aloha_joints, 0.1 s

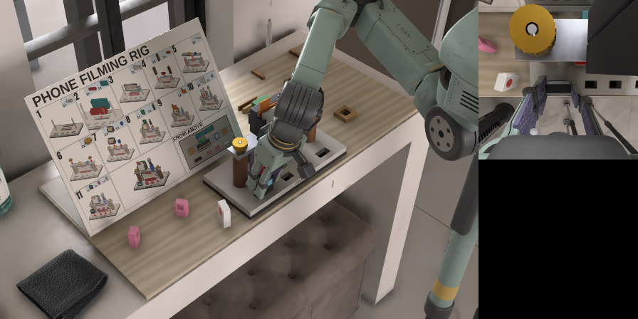R joints 15 106 -81 137 -87 93 -59, 478 267 73, 29 1 -96, 3 -100 0, 41. Torso joints 611. Base. Camera -235 953 1039, 56 -48 -68, -65 -76 0
[0.267, 1.842, -1.414, 2.388, -1.526, 1.630, -1.036, 0.34, 0.611, 0.000, 0.000, 0.000]

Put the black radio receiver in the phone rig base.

[0.266, 1.839, -1.422, 2.391, -1.533, 1.626, -1.034, 0.30, 0.611, 0.000, 0.000, 0.000]
